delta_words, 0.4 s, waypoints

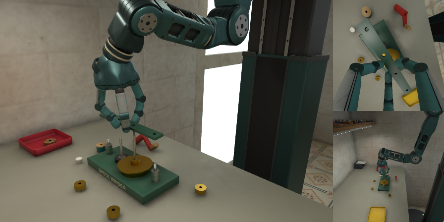R -96 202 532, 9 99 10, 96 -6 -27, 27, tips 0 -20 151, 23 13 152, -17 10 150. Base. Camera 340, 0 31 95, 100 0 0

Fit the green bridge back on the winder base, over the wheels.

R left 1 down 11 tipaway 1 close 15t500504499i488493495m506497497 B500500500
